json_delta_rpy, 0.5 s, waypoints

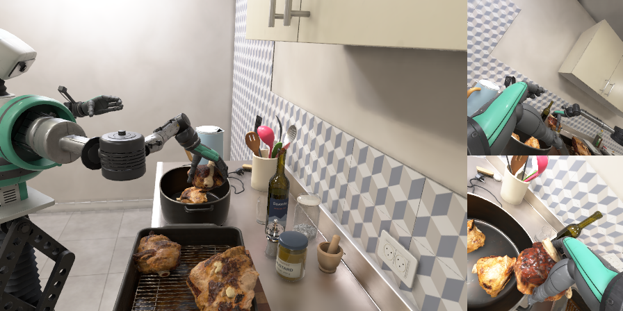R 439 -430 208, -1 1 -100, 84 -55 -1, 96, tips 16 -12 123, 21 103 125, 4 98 126, -13 101 122, -27 96 106. L 400 57 388, -33 -94 -8, -84 33 -43, 96, tips 15 12 123, 21 -106 124, 4 -106 125, -13 -107 122, -28 -104 102. Camera -410 -1113 664, 78 53 -32, 57 -82 4

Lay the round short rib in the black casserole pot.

{"right": {"position": {"x": 80.2, "y": 60.4, "z": -8.3}, "rotation": {"roll": -0.5, "pitch": 0.1, "yaw": -12.2}, "grip": 0.87, "thumb": {"thumb_x": -0.2, "thumb_y": 40.3, "thumb_z": 3.6}, "index": {"index_x": -1.1, "index_y": -18.7, "index_z": 4.1}, "middle": {"middle_x": 0.4, "middle_y": -9.5, "middle_z": -0.3}, "ring": {"ring_x": 0.6, "ring_y": -3.5, "ring_z": 0.3}, "little": {"little_x": 0.1, "little_y": 0.5, "little_z": 0.4}}, "left": {"position": {"x": -0.5, "y": 1.0, "z": 0.1}, "rotation": {"roll": -0.1, "pitch": 0.0, "yaw": 0.0}}}
